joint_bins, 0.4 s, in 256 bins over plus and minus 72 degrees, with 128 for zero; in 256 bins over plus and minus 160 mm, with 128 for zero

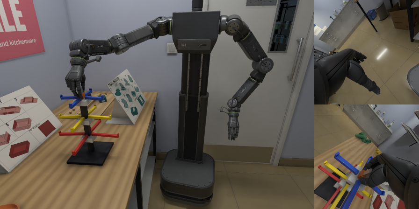R joints 63 43 -44 49 -112 62 162, 672 -416 1119, -3 -1 -100, 98 21 -3, 18, tips 12 24 104, 18 55 105, 4 55 106, -8 34 55, -18 33 50. L joints -14 46 -67 82 -59 -39 123, 171 268 712, 0 0 -100, -100 0 0, 81, tips 13 10 103, 18 -89 104, 3 -90 105, -11 -90 102, -24 -88 86. Torso joints 914. Base. Camera 1314 106 1386, -88 -25 -39, -27 96 -2

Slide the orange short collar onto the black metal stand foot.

128 128 128 128 128 128 128 70 128 125 128 128 132 128 128 131 128 128 128 128 128 128 128 128 128 128 128 128 128 128 255 128 128 128 128 128 128 128 128 128 128 128 128 128 128 128 128 128 128 128
